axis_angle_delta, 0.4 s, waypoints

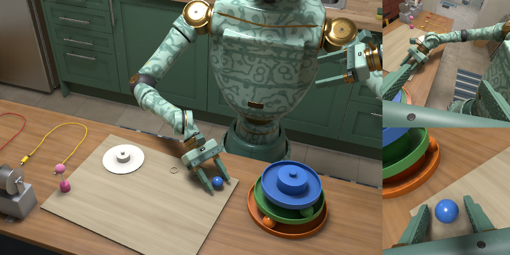R 589 -36 29, 46 67 -58, 82 -57 -1, 56. L 399 199 348, 3 -90 -44, -100 -4 1, 110. Camera 1498 162 1043, -72 -22 -65, -29 96 -1

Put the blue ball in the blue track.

right position: -0.1 0.0 0.0; gripper: 2.4
left position: 0.0 0.0 0.0
